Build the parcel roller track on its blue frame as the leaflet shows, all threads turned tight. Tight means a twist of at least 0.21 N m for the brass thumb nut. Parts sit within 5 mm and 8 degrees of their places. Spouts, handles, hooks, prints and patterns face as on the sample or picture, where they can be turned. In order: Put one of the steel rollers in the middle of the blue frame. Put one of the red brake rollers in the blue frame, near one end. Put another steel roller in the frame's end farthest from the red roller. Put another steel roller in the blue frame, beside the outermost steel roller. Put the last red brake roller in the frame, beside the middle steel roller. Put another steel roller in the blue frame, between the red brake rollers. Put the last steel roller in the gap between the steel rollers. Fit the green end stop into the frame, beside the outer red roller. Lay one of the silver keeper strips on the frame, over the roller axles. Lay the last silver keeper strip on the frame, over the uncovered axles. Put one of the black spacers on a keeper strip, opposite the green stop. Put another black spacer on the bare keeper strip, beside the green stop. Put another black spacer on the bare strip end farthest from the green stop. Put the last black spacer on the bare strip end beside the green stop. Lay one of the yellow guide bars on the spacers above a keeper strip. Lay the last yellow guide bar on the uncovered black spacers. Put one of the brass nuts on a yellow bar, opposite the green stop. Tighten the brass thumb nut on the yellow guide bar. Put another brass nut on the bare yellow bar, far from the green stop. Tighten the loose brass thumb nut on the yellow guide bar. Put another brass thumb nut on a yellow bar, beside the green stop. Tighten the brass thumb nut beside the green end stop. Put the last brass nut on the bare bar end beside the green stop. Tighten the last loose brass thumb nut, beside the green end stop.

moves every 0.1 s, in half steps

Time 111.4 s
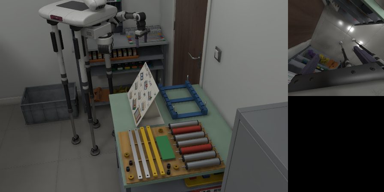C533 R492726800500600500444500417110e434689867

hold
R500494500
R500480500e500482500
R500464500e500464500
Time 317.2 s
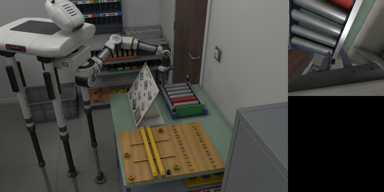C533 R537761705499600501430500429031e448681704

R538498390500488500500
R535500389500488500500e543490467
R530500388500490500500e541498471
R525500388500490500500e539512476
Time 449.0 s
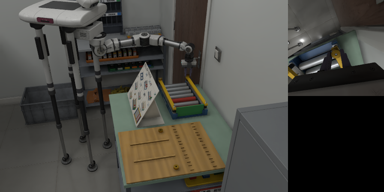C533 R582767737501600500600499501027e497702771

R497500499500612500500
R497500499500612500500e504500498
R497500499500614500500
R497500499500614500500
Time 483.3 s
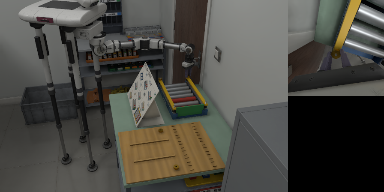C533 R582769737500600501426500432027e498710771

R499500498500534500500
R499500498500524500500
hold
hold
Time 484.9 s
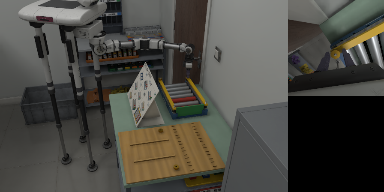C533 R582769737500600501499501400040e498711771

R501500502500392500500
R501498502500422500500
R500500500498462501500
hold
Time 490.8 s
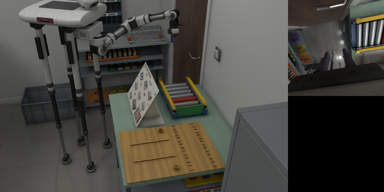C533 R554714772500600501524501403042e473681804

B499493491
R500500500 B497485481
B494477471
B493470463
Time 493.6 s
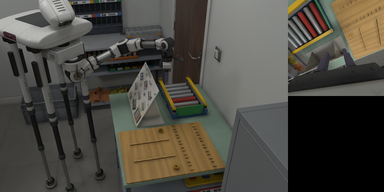C533 R531714628500600501493501400042e464681684

B553455505
B555454506
B555454506
B555454506
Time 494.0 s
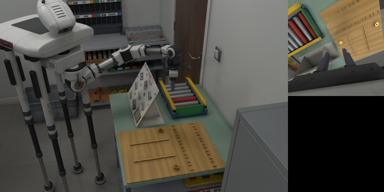C533 R539714599500600501495501400042e470681657

B553454505
B552455505
B551457505
B549459505
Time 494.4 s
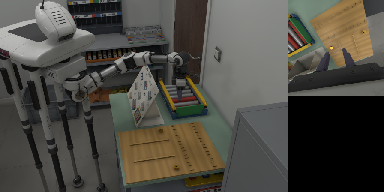C533 R546714574500600501496501400042e477681631

B547461505
B543463504
B540466504
B536469504
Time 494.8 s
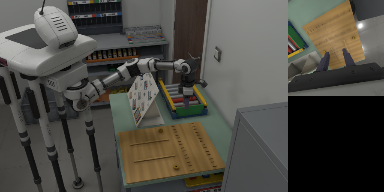C533 R552714554500600501498501400042e483681609

B532473504
B528477503
B523480502
B518484501
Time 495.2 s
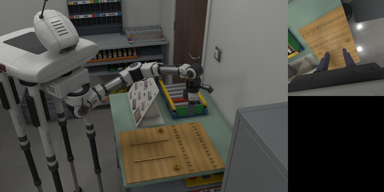C533 R557714542500600501498501400042e487681595

B513489501
B508494501
hold
hold
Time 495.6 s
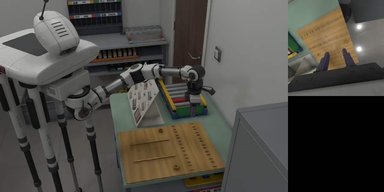C533 R558714539500600501499501400042e488681591

hold
hold
hold
R491500514500496500500
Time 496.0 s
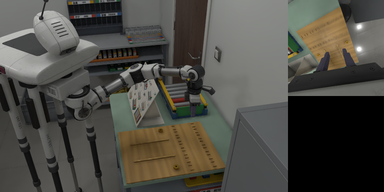C533 R558714539500600501499501400042e488681591

R479502533500490500500
R463504560500482500500
R451506577500476500500e447504575
R443512588500474500500e434500582
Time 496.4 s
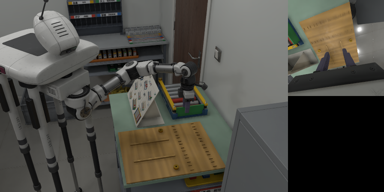C533 R550715552500600501512501401042e481682602

R441518589500472500500e422482577
R443528591499472501500e420488573
R443538588499472501500e423502567
R447550584499472501500e429520562
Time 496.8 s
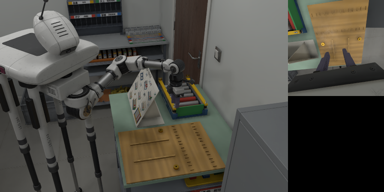C533 R538721570500600500532500405042e465681617

R451558577501472501500e431526555
R454568571501472501500e435532548
R459576564500472500500e442536541
R465586556500472500500e448540536
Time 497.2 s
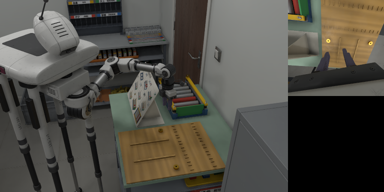C533 R529736585500600500550500414042e451687628

R469592549500472500500e454542530
R475598540500472500500e464546523
R479602533500472500500e468546519
R484606524500472500500e478564515
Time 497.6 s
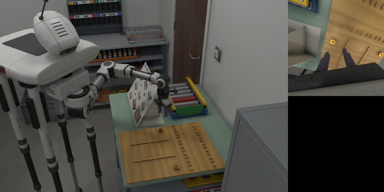C533 R524757593500600500567500426042e443696633

R488606520500472500500
R493606513500472500500
R494602508500474500500
R496580504500480500500
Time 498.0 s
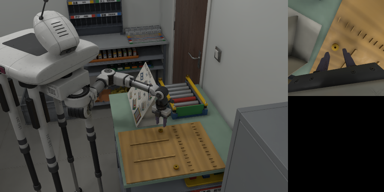C533 R522778595500600500580500440042e440710635

R497552503500486500500
R500526503500492500500e500504500
Re500498500
hold
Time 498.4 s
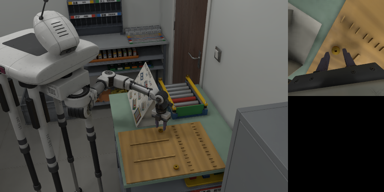C533 R522783596500600500583500444042e440713635

hold
hold
Re506464500
R499500499
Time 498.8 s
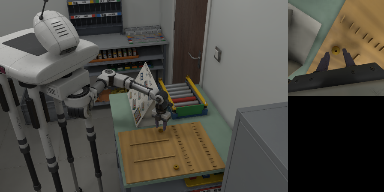C533 R522783596500600500583500444042e441711635

Re516418493
Re519400488
Re523400481
R500500497e525422477
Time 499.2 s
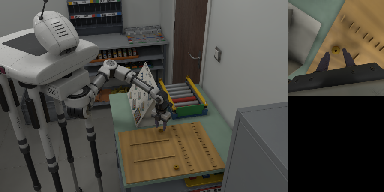C533 R522783596500600500583500444042e444694632

Re520424475
Re525432471
R500500500e520442472
Re513466482
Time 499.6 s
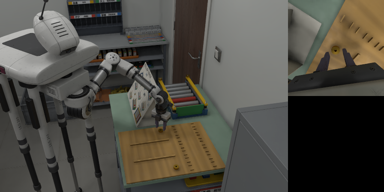C533 R522783596500600500583500444042e449680627

hold
hold
R500512503e500524508
R500524503e494540517
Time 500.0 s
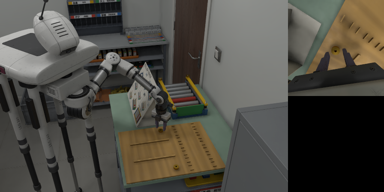C533 R522785596500600500583500444042e449680626

R500530503e497538514
R500524503e503522506
R500514500e504510502
Re504504499
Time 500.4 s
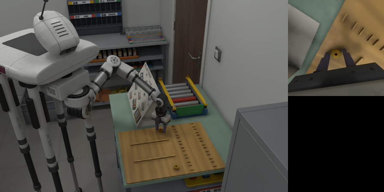C533 R522789596500600500583500444042e449685628

hold
R500500500501500499477
hold
R499500501
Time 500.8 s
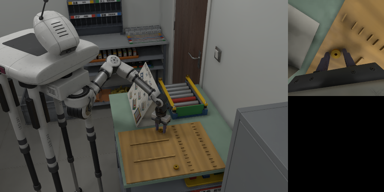C533 R522789596500600501583500444042e449685628

hold
hold
hold
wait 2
R500486500500498500500
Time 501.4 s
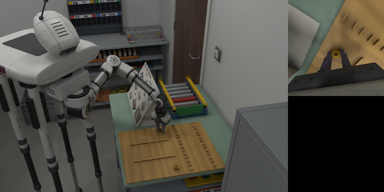C533 R522789596500600501583500444027e449685628

R503470500500494500500
R506442500500478500500e484490504
R510422502500460500500e483484502
R521412508500442500500e487486501
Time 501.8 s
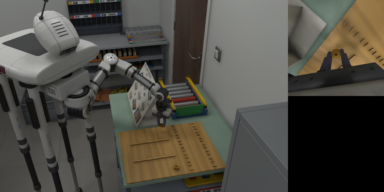C533 R523776596500600501592500462027e446682629

R534412515500430500500e497488497
R546422528500424500500e510492493
R554434542500424500500e519504493
R555448558500424500500e521508493
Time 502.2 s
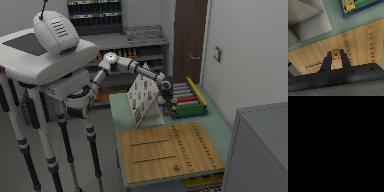C533 R533761603500600501599500514027e447680628

R551460571500424500500e521504491
R545472582500424500500e520498489
R537480589501426499500
R533488593501426499500
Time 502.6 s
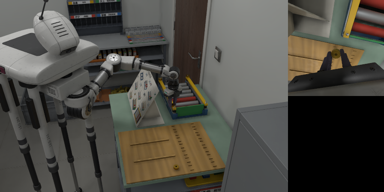C533 R541755618499600500581500558027e452681626

R529494588501430499500
R520498570501444501500
R513498548501462501500
R506498524501482499500e509496495
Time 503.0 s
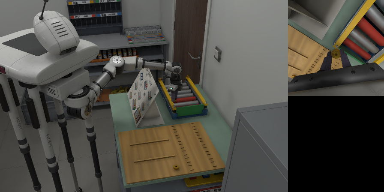C533 R546754633499600501549500587027e456684624

R503500509501494499500
R500500500
hold
hold
R500510500
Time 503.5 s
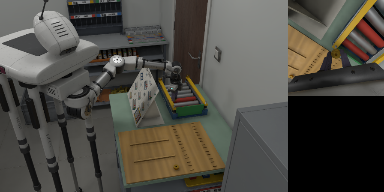C533 R546754634499600501549499587027e456683624

R499524499
R500538497
R500542500
R500536500
